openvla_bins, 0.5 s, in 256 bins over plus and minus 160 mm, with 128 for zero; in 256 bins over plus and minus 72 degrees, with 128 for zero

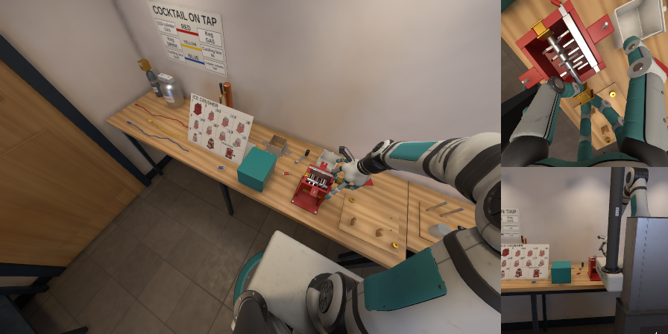R 388 58 724, -9 37 92, 90 43 -9, 15, tips 0 -16 144, 89 -29 145, 8 14 144, -7 14 144, -98 -32 141. Base. Camera 840, 0 -55 -83

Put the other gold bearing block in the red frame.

118 136 137 128 130 134 22 128 128 128 128 128 128 129 128 129 127 128 128 128 128 128 128 128 128
